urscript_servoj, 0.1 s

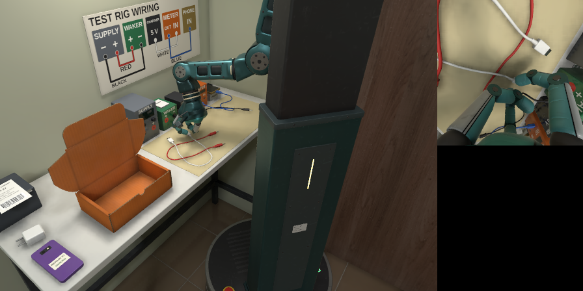R joints -57 3 78 15 -101 38, 237 255 15, 24 8 -97, 91 32 26, 28, tips 0 29 106, 16 9 137, -16 9 137. Torso joints 817. Base. Camera -744 390 641, 80 -20 -57, -24 -97 -1
servoj([-0.9999, 0.0515, 1.3692, 0.2698, -1.7667, 0.6719])
rq_move(207)
set_thumb([0.000, 0.029, 0.106])
set_index([0.016, 0.009, 0.137])
set_middle([-0.016, 0.009, 0.137])
set_torso([0.817])
set_base([0.000, 0.000, 0.0000])

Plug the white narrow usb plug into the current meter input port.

servoj([-0.9884, 0.0745, 1.2917, 0.2798, -1.7350, 0.6531])
rq_move(209)
set_thumb([0.000, 0.029, 0.104])
set_index([0.016, 0.010, 0.137])
